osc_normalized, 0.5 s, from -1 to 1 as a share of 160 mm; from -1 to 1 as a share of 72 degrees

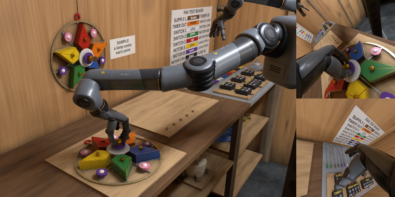R 604 54 344, 0 0 -100, 100 0 0, 96, tips 17 -13 122, 29 106 123, 6 107 125, -18 107 121. L 99 728 85, 0 1 -100, -43 90 1, 20, tips 17 -29 123, 25 -65 124, 6 -65 124, -14 -42 57. Base. Camera -773 895 586, 89 -28 -36, -30 -95 0

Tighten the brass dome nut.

[0.000, 0.000, 0.000, 0.000, 0.000, 0.000, -1.00, 0.000, 0.000, 0.000, 0.000, 0.000, 0.000, 0.000, 0.000, 0.000, 0.000, 0.000, 0.000, 0.001, 0.012, 0.007, -0.007, -0.002, -0.592, 0.89, 0.000, 0.000, 0.000, 0.000, 0.000, 0.000, 0.000, 0.000, 0.000, 0.000, 0.000, 0.000, 0.000, 0.000, -0.001]
